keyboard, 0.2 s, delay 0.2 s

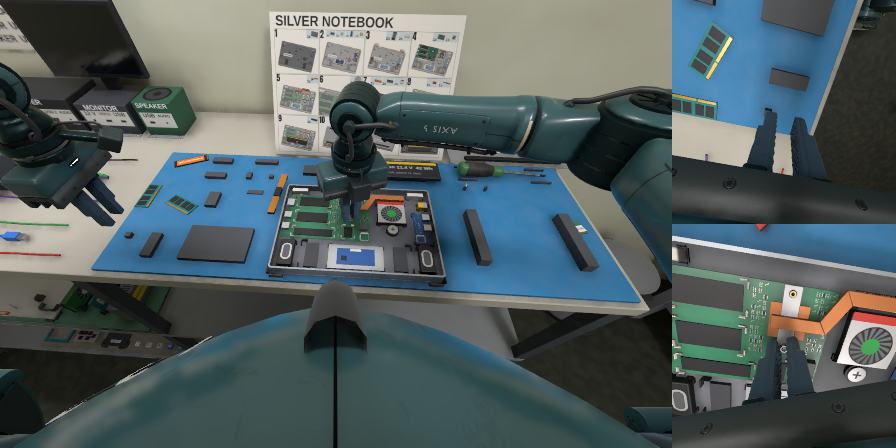R 27 402 346, 0 100 0, 95 0 31, 7. L -374 340 292, 0 100 0, -6 0 -100, 16. Base. Head 0 52. Camera 440, 0 78 62, 100 0 0

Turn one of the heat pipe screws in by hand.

R> e26 x7
